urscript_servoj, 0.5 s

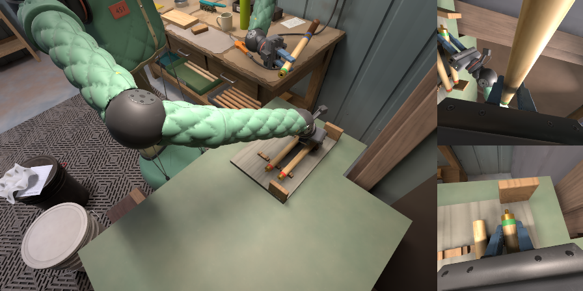R joints 84 21 -116 80 84 -25 165, 911 63 47, 32 50 -81, 94 -25 22, 25. L joints 96 53 -128 128 -41 -54 -144, 737 133 293, 87 -50 0, 1 1 100, 26. Torso joints 758. Camera 909 -563 752, -37 48 -80, 85 51 -9
servoj([1.4725, 0.3674, -2.0215, 1.3955, 1.4662, -0.4373, 2.8826]) # right
rq_move(197) # right
servoj([1.6780, 0.9184, -2.2261, 2.2283, -0.7176, -0.9505, -2.5193]) # left
rq_move(195) # left
set_torso([0.758])

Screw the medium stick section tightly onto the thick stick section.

servoj([1.5507, 0.4322, -2.0287, 1.5266, 1.3872, -0.4554, 2.9771]) # right
rq_move(254) # right
servoj([1.6857, 0.9186, -2.2287, 2.2320, -0.7085, -0.9485, -2.5310]) # left
rq_move(254) # left
set_torso([0.756])
